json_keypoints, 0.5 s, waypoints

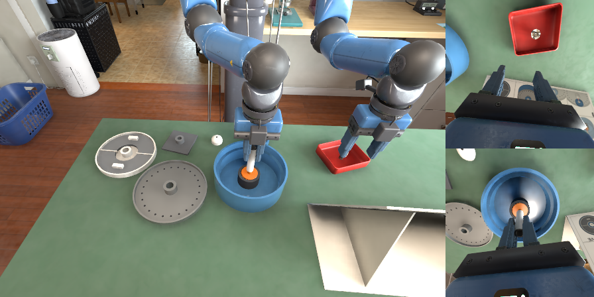R 554 14 118, 0 0 -100, 0 100 0, 17. L 529 273 119, 0 -1 -100, 1 100 -1, 60. Base. Camera 915 -42 524, -68 -3 -73, -5 100 1
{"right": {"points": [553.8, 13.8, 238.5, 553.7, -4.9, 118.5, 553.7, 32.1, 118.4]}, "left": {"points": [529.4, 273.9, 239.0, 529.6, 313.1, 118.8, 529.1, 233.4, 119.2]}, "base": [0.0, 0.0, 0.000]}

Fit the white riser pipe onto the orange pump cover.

{"right": {"points": [554.4, 14.0, 231.2, 554.5, 3.9, 111.2, 554.5, 23.9, 111.2]}, "left": {"points": [529.7, 273.8, 238.9, 529.8, 312.9, 118.7, 529.3, 233.3, 119.1]}}
